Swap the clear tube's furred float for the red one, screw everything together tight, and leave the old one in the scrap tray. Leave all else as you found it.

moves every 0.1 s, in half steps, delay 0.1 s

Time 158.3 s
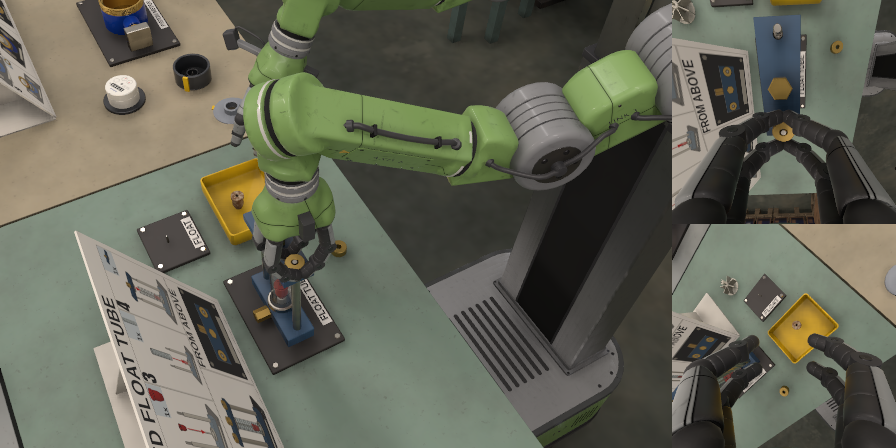C552 R474695449466592481523528593054t518465646i518535646m482535647r482465647e562651498 L491690387500600500591500542000t519504647i518493647m482494646r482506646e564649404

L503498502500618500500
L503498502500618500500t499486493
L502498501500618500500
L503498502500618500500
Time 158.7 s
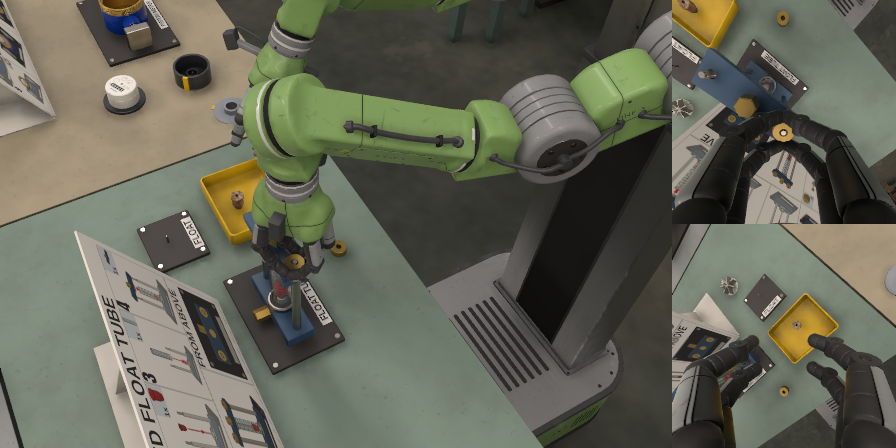C552 R474695449466592481523528593054t518465646i518535646m482535647r482465647e562651498 L491690387500600500587500451000t519504646i518493647m482494646r482505646e564646404

L503498502500620500500
L503498502500620500500
L503498502500618500500
L503498502500618500500
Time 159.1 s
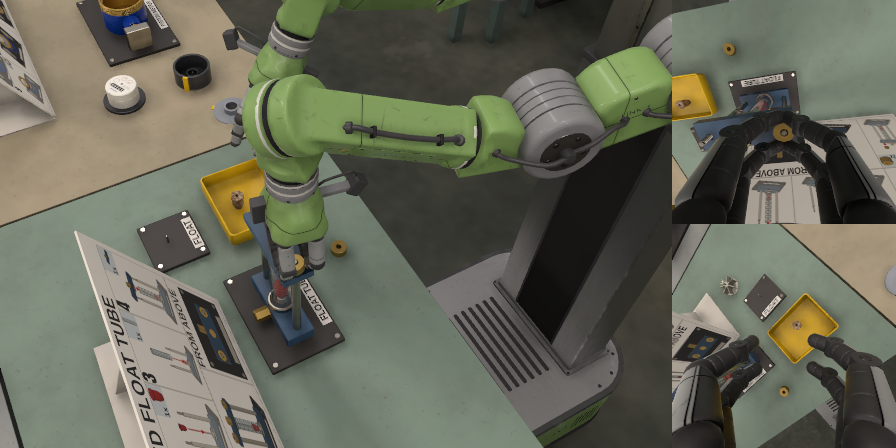C552 R474695449466592481523528593054t518465646i518535646m482535647r482465647e562651498 L491690387500600500522500402000t519504647i518494647m482494646r482505646e565643404

L503498502500618500500
L503498502500618500500
L503498502500618500500
L504498501500618500500
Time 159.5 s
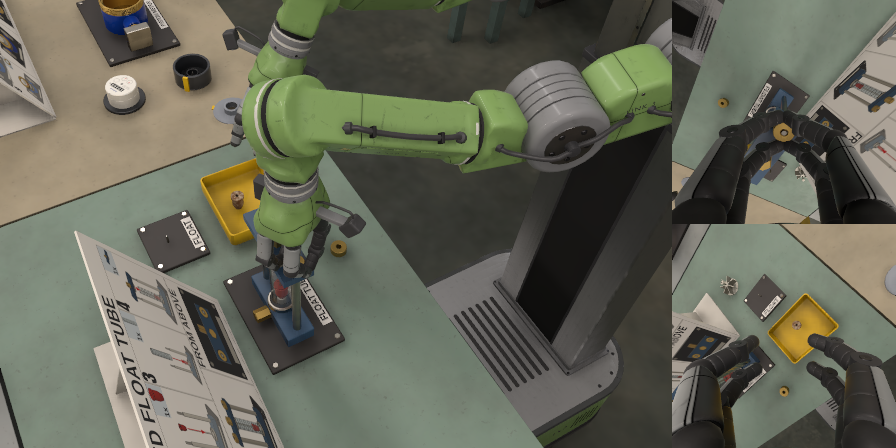C552 R474695449466592481523528593054t518465646i518535646m482535647r482465647e562651498 L491690387500600500443500418000t519504647i518494647m482495646r482505646e565641404

L504498501500618500500
L503498502500618500500
L503498502500618500500
L504498501500620500500
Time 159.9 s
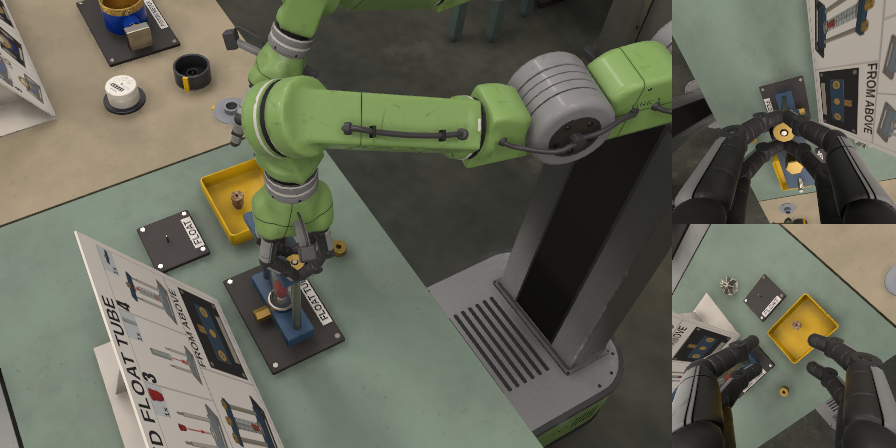C552 R474695449466592481523528593054t518465646i518535646m482535647r482465647e562651498 L491690387500600500403500477000t519504647i518494647m482495646r482505646e566638405

L504498501502618501500
L502498501500618500500
L502498501500618500500
L504496501500618500500
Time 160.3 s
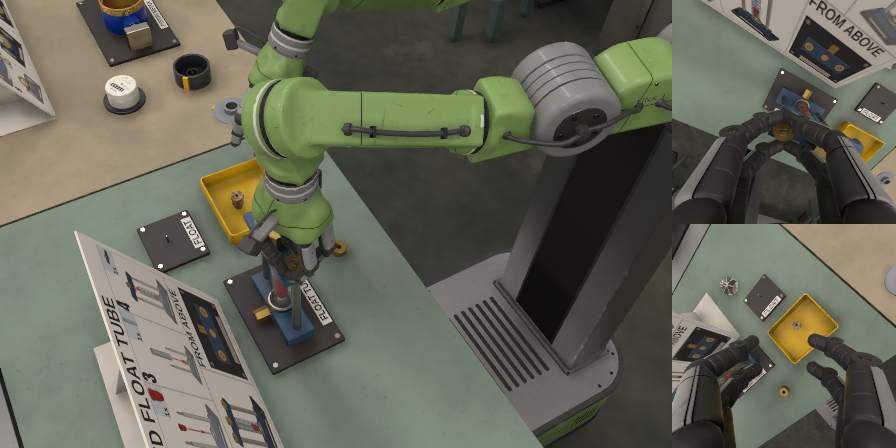C552 R474695449466592481523528593054t518465646i518535646m482535647r482465647e562651498 L491690387500600500424500565000t519504647i518493647m482494646r482505646e566634405

L504498501502618501500e501474498
L502498501502618501500
L504498501500594500500
L504496501500550500500
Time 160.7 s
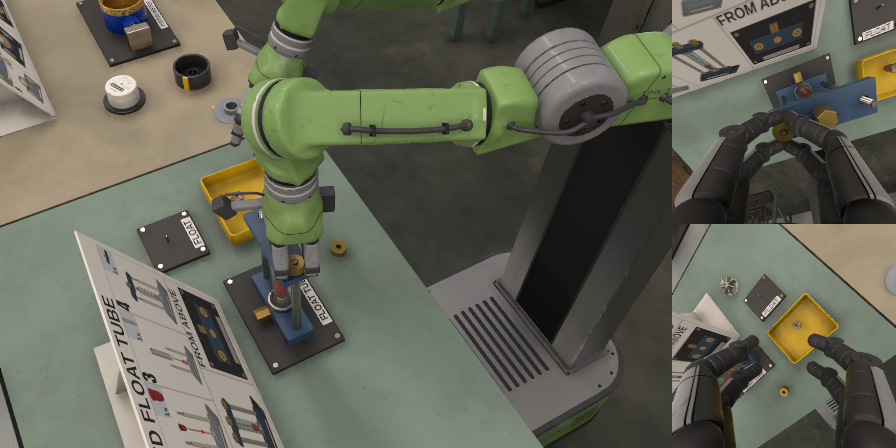C552 R474695449466592481523528593054t518465646i518535646m482535647r482465647e562651498 L491690387500600500487500599000t519504646i518493647m482494646r482505646e566630405

L502498501
hold
Lt500488494i500519491m500515493r500484492
L504498501500496500500t500490495i500517492m500513494r500486493
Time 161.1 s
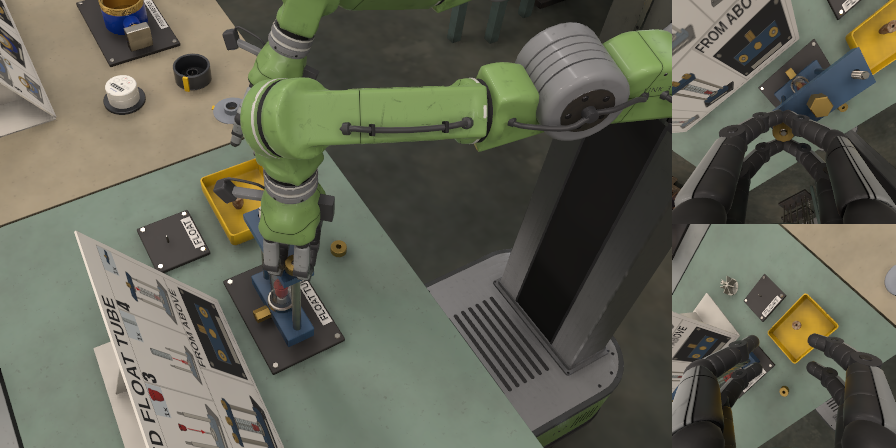C552 R474695449466592481523528593054t518465646i518535646m482535647r482465647e562651498 L491690387500600500520500598000t519504647i518493647m482494646r482505646e566629405

L502498501500488500500t500498498i500508496m500505497r500495497
L502498501500462500500t499506500i500497499m500496500r500505500
L504496501500422500500t499509500i500493500m500493501r500508501
L504494501499394502500i500493500r500507501
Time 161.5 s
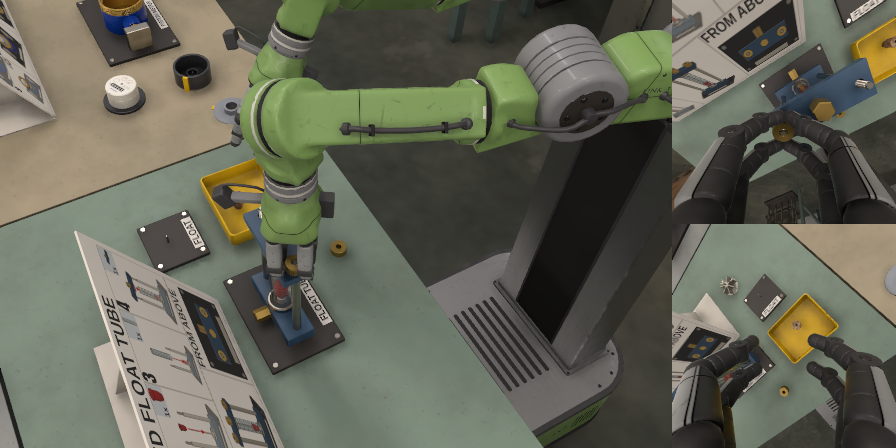C552 R474695449466592481523528593054t518465646i518535646m482535647r482465647e562651498 L491690387500600500502500600000t519508646i518493646m482492646r482507646e566629405

L503496500498382499500t500504500i500494500m500495500r500505500
L502496501500382500500m500498500
L503498500500382500500i500499500r500501500
L503498500500382500500
